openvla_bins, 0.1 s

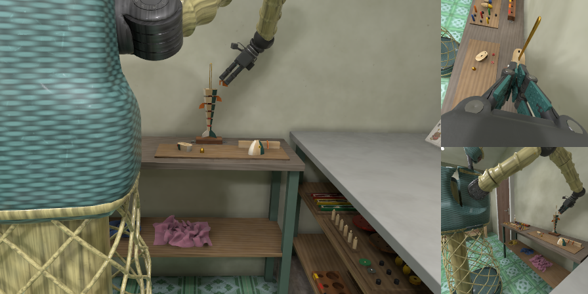R 24 -298 1649, -69 67 27, 13 -26 96, 3. Base. Camera 463, 3 -96 -28

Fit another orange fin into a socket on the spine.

124 123 131 128 119 125 0 128 128 128
